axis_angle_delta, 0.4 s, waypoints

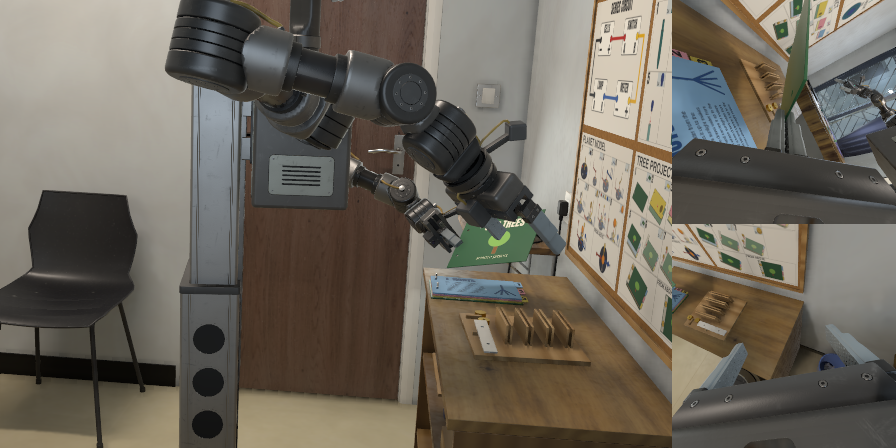R 343 -524 315, 71 25 -66, 38 -92 6, 110. L 457 229 124, 23 -96 -13, -66 -25 71, 2. Base. Camera -36 -1546 544, 11 97 -21, 99 -10 5

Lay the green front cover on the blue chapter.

right position: 0.0 0.0 0.0
left position: -2.8 1.0 -2.3; rotation: -0.49 0.66 0.58 29.3; gripper: 0.0
base: 0.0 0.0 0.0
